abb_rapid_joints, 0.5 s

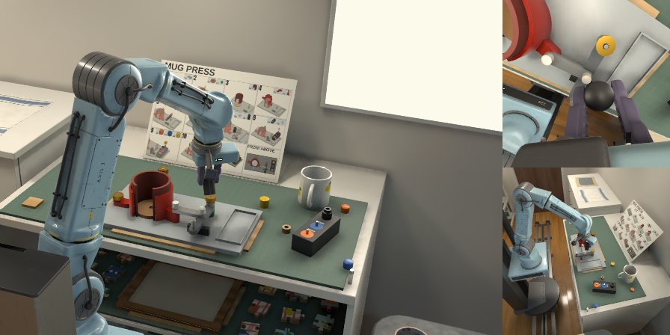R joints 21 13 1 109 -7 63 -82, 482 -129 1009, 12 11 -99, 62 -78 -1, 26. Torso joints 442. Base. Camera -823 -572 1762, 86 22 -46, 27 -96 5
MoveAbsJ [21.1,13.3,0.5,109.1,-6.6,62.6,-81.7], vmax, fine, tool0;
g_MoveTo 26.4;
Set_torso [442.4];
Set_base [0.0,0.0,0.0];

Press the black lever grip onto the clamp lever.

MoveAbsJ [32.8,0.6,-0.7,128.2,28.9,52.4,-107.0], vmax, fine, tool0;
g_MoveTo 0.5;
